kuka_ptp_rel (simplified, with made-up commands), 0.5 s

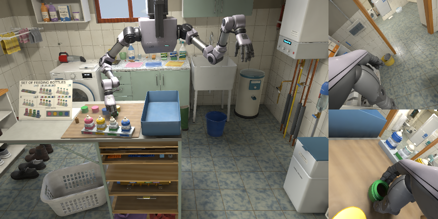R joints -33 41 117 28 -41 11, 333 -399 42, 0 1 -100, 98 18 0, 48, tips 15 16 124, 23 79 126, 5 78 125, -11 40 60, -27 37 55. L joints 57 27 95 27 -114 3, 592 425 471, 0 0 -100, -100 0 0, 96, tips 15 12 123, 26 -105 124, 5 -106 125, -16 -106 122, -40 -102 103. Torso joints 788. Base. Camera 1880 -245 851, -88 13 -47, 16 99 -3

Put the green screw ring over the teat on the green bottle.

R: PTP_REL {A1 23.23, A2 7.10, A3 -4.56, A4 33.11, A5 -18.59, A6 -32.82}
R: GRIP(33.0)
R: SET_ring({ring_x -0.1, ring_y 1.2, ring_z -2.2})
R: SET_little({little_x 0.0, little_y 0.5, little_z -1.5})
L: PTP_REL {A1 0.05, A2 0.04, A3 -0.04, A4 0.01, A5 -0.03, A6 -0.05}
